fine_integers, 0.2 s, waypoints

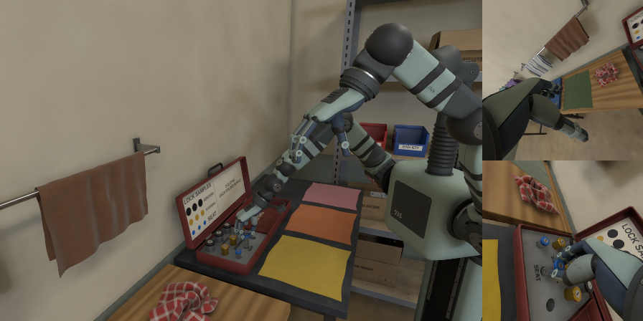R 595 -163 74, 4 4 -100, 99 12 5, 11, tips 13 26 104, 20 49 106, 5 49 105, -9 37 47. L 520 213 472, 0 0 -100, -100 0 0, 81, tips 13 10 103, 18 -89 104, 3 -89 105, -11 -90 102. Base. Camera 734 672 616, -14 -94 -30, -99 16 -2
59450,-16284,7392,20831,23405,883,1099,1346,2585,10447,1992,4949,10628,549,4938,10487,-905,3660,4709,52047,21281,47166,22206,-22208,-31,8060,1262,1031,10331,1774,-8901,10426,338,-8950,10526,-1055,-9013,10209,0,0,0

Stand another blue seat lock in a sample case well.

59450,-16274,7120,20826,23390,878,0,1518,3785,10076,1844,3885,10218,504,4607,10344,-907,3571,4703,52022,21302,47162,22216,-22212,-11,8060,1262,1030,10331,1774,-8901,10427,338,-8950,10526,-1055,-9013,10209,-26,1,-1
